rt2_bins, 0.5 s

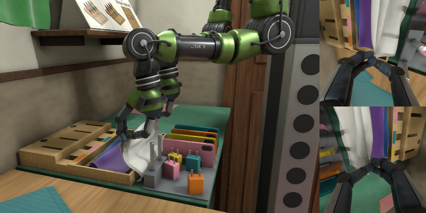R 366 135 115, 45 -9 -89, 87 -20 46, 0, tips 0 -5 141, 12 4 144, -12 3 144. L 400 327 114, 44 -9 -89, -87 18 -45, 0, tips 0 -3 139, 12 -7 144, -12 -5 143. Base. Camera 251 915 350, 11 -96 -25, -99 -11 -1

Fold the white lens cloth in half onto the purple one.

0 144 125 114 129 130 128 255 128 128 128 128 128 128 128 128 128 146 124 115 129 131 128 255 128 128 128 128 128 128 128 128 128 128 128 128
